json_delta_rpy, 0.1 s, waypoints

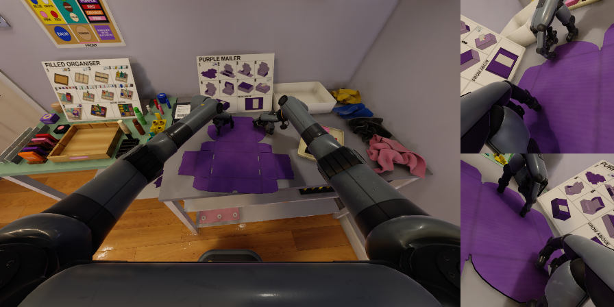R 736 -176 3, 7 10 -99, 60 79 12, 29, tips 18 15 108, 27 77 109, 6 44 75, -13 40 67. L 725 32 19, 1 0 -100, -67 74 0, 48, tips 15 -4 125, 28 -92 126, 6 -44 72, -13 -40 64. Base. Head 0 53. Camera 118 0 592, 61 0 -79, 0 -100 0

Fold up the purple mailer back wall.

{"right": {"position": {"x": 2.2, "y": 5.1, "z": -2.8}, "rotation": {"roll": 0.7, "pitch": 0.1, "yaw": 0.3}, "thumb": {"thumb_x": -0.4, "thumb_y": -0.2, "thumb_z": 0.7}, "index": {"index_x": -0.2, "index_y": -0.4, "index_z": 0.4}, "middle": {"middle_x": 0.0, "middle_y": 0.0, "middle_z": -0.3}, "ring": {"ring_x": 0.0, "ring_y": 0.0, "ring_z": -0.7}}, "left": {"position": {"x": 0.5, "y": 2.9, "z": -14.8}, "rotation": {"roll": 0.5, "pitch": 0.7, "yaw": 0.2}, "grip": 0.36, "thumb": {"thumb_x": 1.4, "thumb_y": -6.2, "thumb_z": 0.5}, "index": {"index_x": -0.7, "index_y": 10.0, "index_z": -0.2}, "middle": {"middle_x": 0.0, "middle_y": -0.1, "middle_z": -5.1}, "ring": {"ring_x": 0.0, "ring_y": 0.0, "ring_z": -4.9}}, "head": {"pan": -0.2, "tilt": 0.0}}
